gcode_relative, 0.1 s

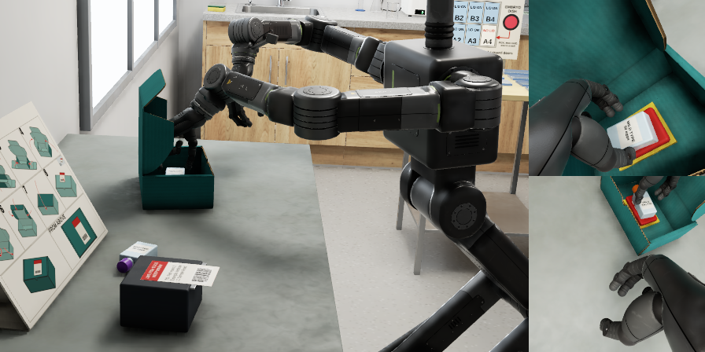R 373 -293 983, -42 4 -91, 77 55 -33, 40, tips 15 19 124, 24 74 125, 7 74 125, -10 40 66, -21 40 59. L 601 -117 920, 2 0 -100, -100 7 -2, 52, tips 15 -13 125, 24 -80 125, 7 -80 126, -10 -40 65, -21 -39 59. Base. Camera 881 1732 1490, -25 -92 -30, -97 25 4

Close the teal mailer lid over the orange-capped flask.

T2 G91 G1 X-5.6 Y1.1 Z9.5 A0.0 B0.0 C0.0 S52.0
